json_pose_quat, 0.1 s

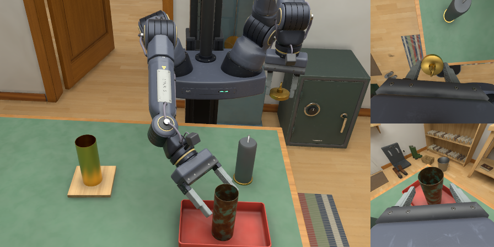R 802 -17 950, 62 63 -47, 71 -70 0, 90. L 484 181 1062, 1 0 -100, -26 -97 0, 57. Base. Camera 1414 -120 1623, -81 2 -59, 2 100 1
{"right": {"position": [0.802, -0.017, 0.950], "rotation": [0.199, -0.790, -0.331, -0.477], "gripper": 0.090}, "left": {"position": [0.484, 0.181, 1.062], "rotation": [0.001, -0.992, 0.130, -0.003], "gripper": 0.057}, "base": [0.000, 0.000, 0.000]}

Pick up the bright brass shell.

{"right": {"position": [0.788, -0.033, 0.999], "rotation": [0.185, -0.800, -0.307, -0.482]}, "left": {"gripper": 0.047}}
